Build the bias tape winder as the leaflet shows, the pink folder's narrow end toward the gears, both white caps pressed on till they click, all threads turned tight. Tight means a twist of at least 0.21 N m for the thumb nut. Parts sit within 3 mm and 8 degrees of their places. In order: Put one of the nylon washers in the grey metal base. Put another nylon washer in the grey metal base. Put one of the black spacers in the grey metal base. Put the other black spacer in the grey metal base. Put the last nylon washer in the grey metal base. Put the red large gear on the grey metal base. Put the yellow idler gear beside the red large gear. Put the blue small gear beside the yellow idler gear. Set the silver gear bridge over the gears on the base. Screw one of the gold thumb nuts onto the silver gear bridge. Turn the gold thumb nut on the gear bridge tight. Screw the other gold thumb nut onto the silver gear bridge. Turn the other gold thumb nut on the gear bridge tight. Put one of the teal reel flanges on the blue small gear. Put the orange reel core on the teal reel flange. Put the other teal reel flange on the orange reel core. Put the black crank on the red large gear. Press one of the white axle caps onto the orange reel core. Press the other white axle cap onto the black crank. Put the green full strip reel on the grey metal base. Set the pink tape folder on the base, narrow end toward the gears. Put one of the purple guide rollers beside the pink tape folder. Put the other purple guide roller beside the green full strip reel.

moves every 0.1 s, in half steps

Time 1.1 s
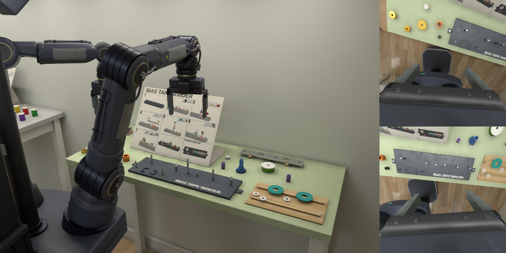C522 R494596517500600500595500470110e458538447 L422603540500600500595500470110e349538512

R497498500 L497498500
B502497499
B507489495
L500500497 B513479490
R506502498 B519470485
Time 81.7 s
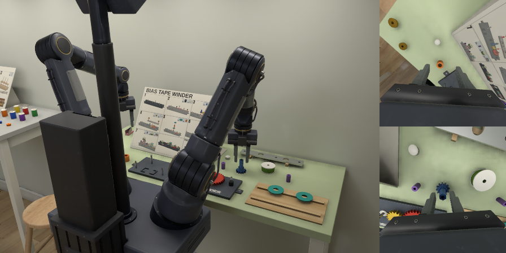C522 R546655541500600500599500484033e536547482 L423631582500600500596500528061e386538522

R499514498
hold
hold
R499498498500500500476
hold
hold
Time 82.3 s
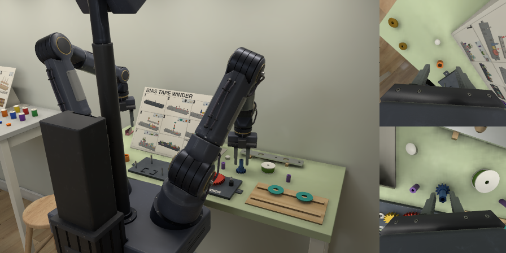C522 R546658541500600500599500484031e537548483 L423631582500600500596500528061e386538522

hold
hold
hold
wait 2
R495478498
R485458497502502499500
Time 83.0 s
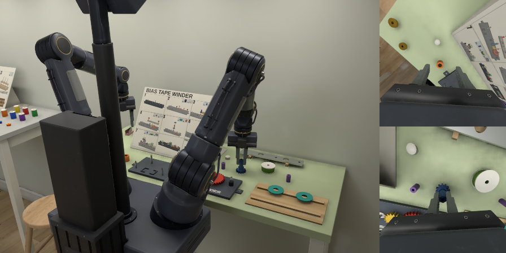C522 R546656541500600500599500484016e536547482 L423632582500600500596500528061e386538522

R462446494502508499500
R439446488500512500500
R419450485498516501500
R406454483498518501500
R402460483500518500500
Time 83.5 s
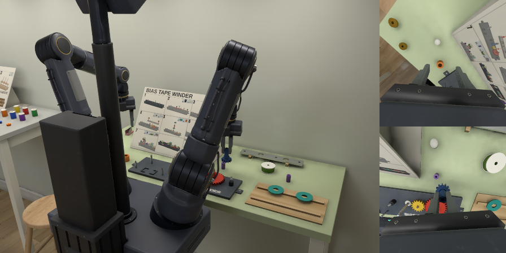C522 R528642539500600500596500472016e528541473 L423632582500600500596500528061e386538522

R399460483500520500500
R399460483498520501500
R402462483499518503500
R409470484501518502500
R419480485500516500500
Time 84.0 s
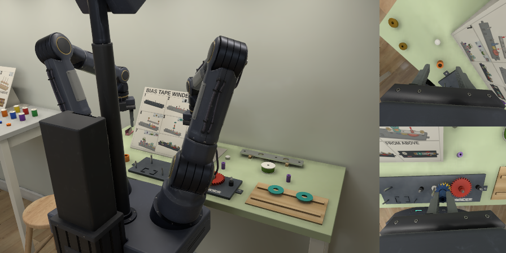C522 R501632535500600500589500455016e521538468 L423632582500600500596500528061e386538523

R441498489500512500500
R467516493
R484514495501502502500
hold
hold
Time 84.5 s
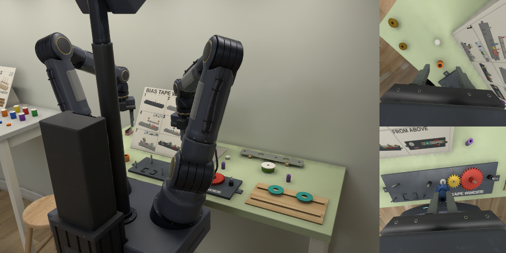C522 R492634533500600500587500450016e519537470 L423632582500600500596500528061e386538523

R501500497
R501502497
R499510498500502500500
R499518498
R499520498
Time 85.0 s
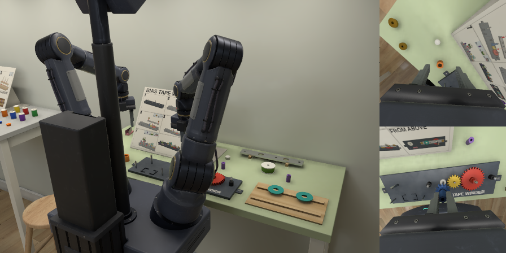C522 R492636533500600500586500449016e519537471 L423632582500600500596500528061e386538523

R501518497
R501528497
R499540498
R499550498
R499550498
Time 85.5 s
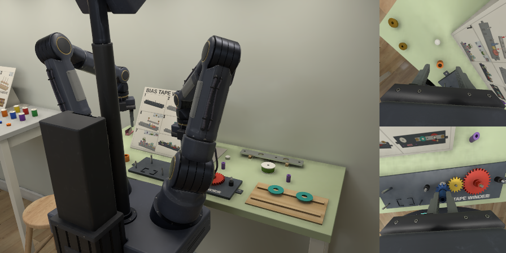C522 R492646533500600500586500449016e518539478 L423632582500600500596500528061e386538523

R499544498500500500500
R499534498
R499518498
hold
hold
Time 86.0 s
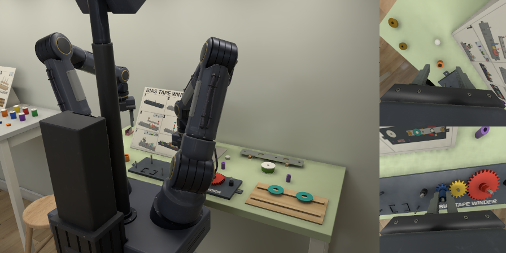C522 R492654533500600500586500449016e518540483 L423632582500600500596500528061e386538523

R499498498500500500510
hold
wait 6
R501500497
hold
hold
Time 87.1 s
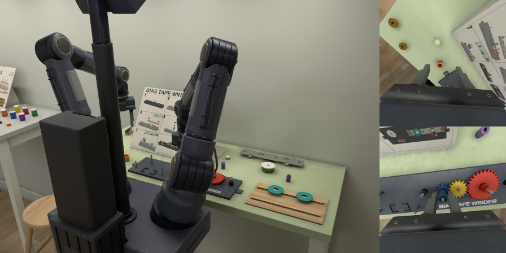C522 R492654533500600500586500449026e517540483 L423632582500600500596500528061e386538523

R501500497
hold
R501496497
R501476497
R502454499
R516440505500508500500
R534440511500518500531
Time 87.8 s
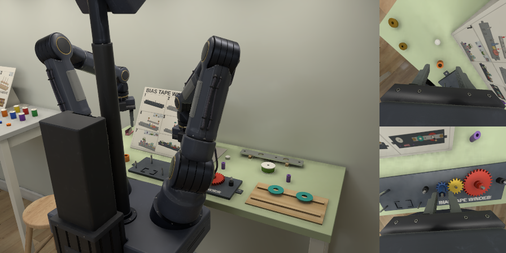C522 R494645534500600500585500447026e519539477 L423632582500600500596500528061e386538523

R555458517500528500500
R569484521500534500500
R575500525500536500500
R575508525500538500500
R575508525500538500500
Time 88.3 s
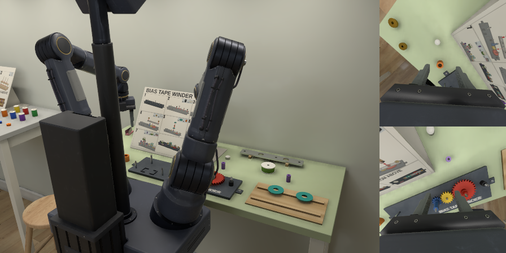C522 R512641540499600500564500424057e522539475 L423632582500600500596500528061e386538523

R574508526502536499500
R574508526501536497500
R575508525499538498500
R575508525500538500500
R574508526502536499500e522518524
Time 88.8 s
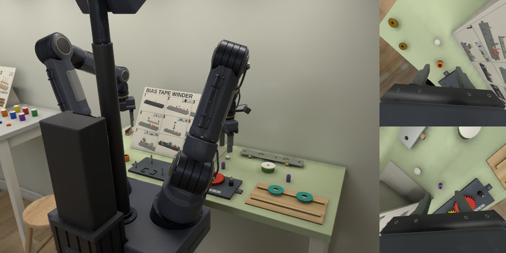C522 R533643548500600499534500406057e526542482 L423632582500600500596500528061e386538522

R575508525502538499500e523520529
R575508525502538499500
R573508524502536499500
R573510524500536500500
R574508526500536500500
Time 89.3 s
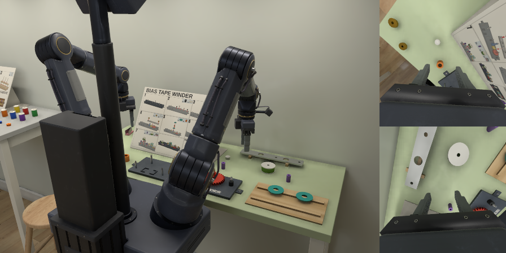C522 R553646555499600500498500400057e532548491 L423631582500600500596500528061e386538522

R575508527501538497500
R575510525501538497500
R575510525500538500500
R572512522500536500500
R563518522502532499500
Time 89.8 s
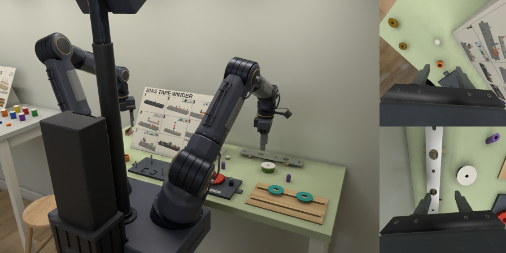C522 R574649562500600499463499407057e538558501 L423631582500600500596500528061e385538522

R547526515502524499500
R531530510502516499500
R514518504
hold
hold
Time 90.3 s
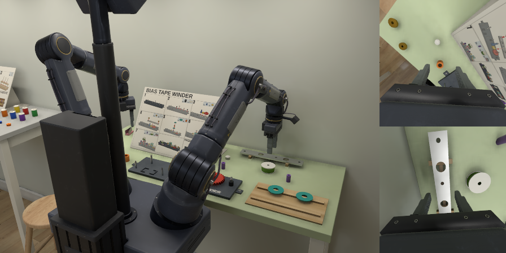C522 R582655565500600500452500412057e541564506 L423631582500600500596500528061e385538522

hold
hold
hold
R497498499
hold
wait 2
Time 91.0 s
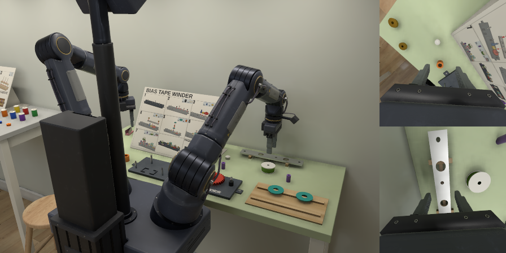C522 R582654565500600500452500412057e541564506 L423631582500600500596500528061e385538522

R499518498
R499536498
R501540497
R500534496
R500520496
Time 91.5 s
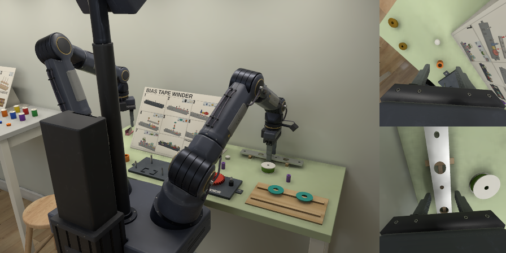C522 R582663565500600500452500412057e542567508 L423631582500600500596500528061e385538522

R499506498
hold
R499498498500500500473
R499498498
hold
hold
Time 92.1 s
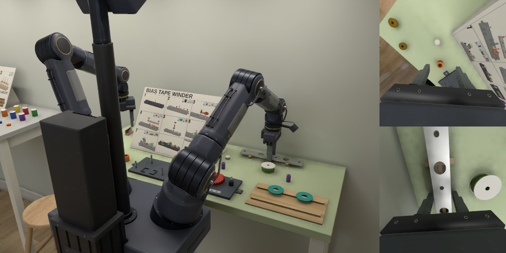C522 R582663565500600500452500412040e542567508 L423631582500600500596500528061e385538522

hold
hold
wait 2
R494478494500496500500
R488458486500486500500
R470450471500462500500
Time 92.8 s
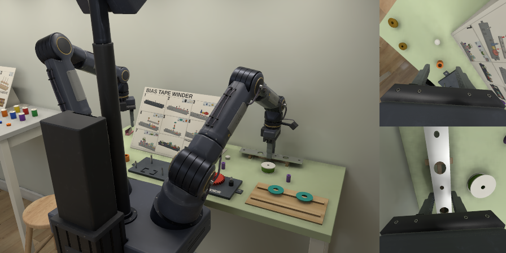C522 R581659564500600500456500410041e541564506 L423632582500600500596500528061e385538522

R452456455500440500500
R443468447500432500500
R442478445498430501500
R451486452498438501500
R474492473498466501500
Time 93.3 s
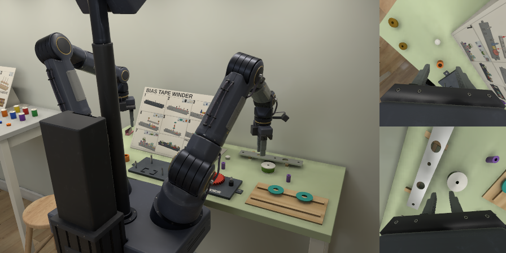C522 R567651551500600500515500401030e538552491 L423631582500600500596500528061e386538522

hold
hold
R509502509500514500527
R519504517500526500500
R523506521500532500500
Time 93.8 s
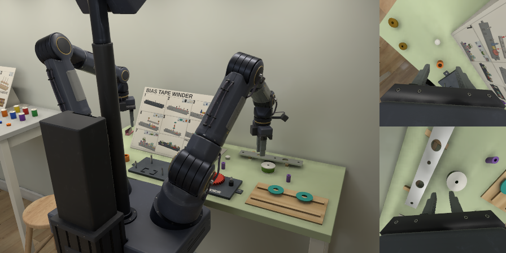C522 R568652552500600500510500400030e538553492 L423631582500600500596500528061e386538522

R526506522500536500500
R527506524502538499500
R527506524502536499500
R527506524500536500500
R527506524500536500500
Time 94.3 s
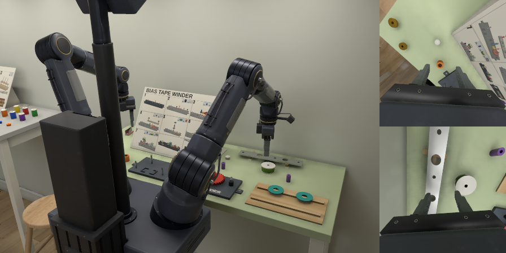C522 R575654559500600500476500403057e539558500 L423631582500600500596500528061e385538522

R526506522502534499500
R524504519502530499500
R513502511500518500500
hold
hold
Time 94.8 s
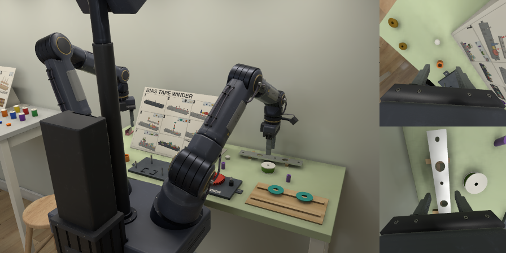C522 R580655563500600500456500410057e540563505 L423631582500600500596500528061e385538522

hold
R502516499
R502534499502498499500
R501540497
R499532498
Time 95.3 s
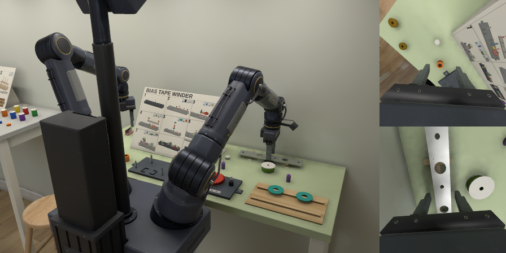C522 R580662563500600500457500410057e541565506 L423631582500600500596500528061e385538522

R499518498
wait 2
R499498498500500500473
hold
R500498500
hold
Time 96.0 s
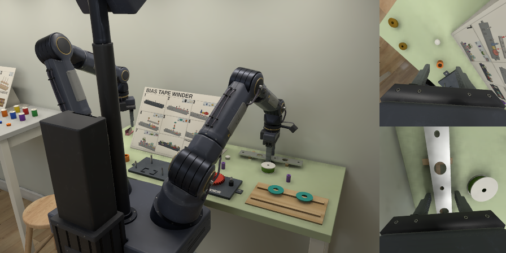C522 R580664564500600500457500410049e542566507 L423631582500600500596500528061e385538522

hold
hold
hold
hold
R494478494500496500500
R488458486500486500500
